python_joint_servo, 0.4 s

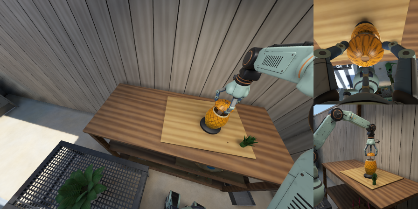R joints -3 22 82 -2 68 122, 529 24 241, 1 -2 -100, -48 -88 1, 88, tips 0 -53 147, 44 25 147, -45 26 147. Torso joints 285. Base. Camera 44 238 672, 61 24 -76, 37 -93 0
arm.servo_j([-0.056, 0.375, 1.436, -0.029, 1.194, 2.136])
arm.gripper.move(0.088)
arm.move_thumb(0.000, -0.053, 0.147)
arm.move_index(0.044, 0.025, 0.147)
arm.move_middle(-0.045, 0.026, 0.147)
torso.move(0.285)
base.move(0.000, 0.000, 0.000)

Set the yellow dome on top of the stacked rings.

arm.servo_j([-0.056, 0.383, 1.452, -0.029, 1.170, 2.137])
arm.gripper.move(0.073)
arm.move_thumb(0.000, -0.046, 0.146)
arm.move_index(0.033, 0.020, 0.146)
arm.move_middle(-0.032, 0.019, 0.146)
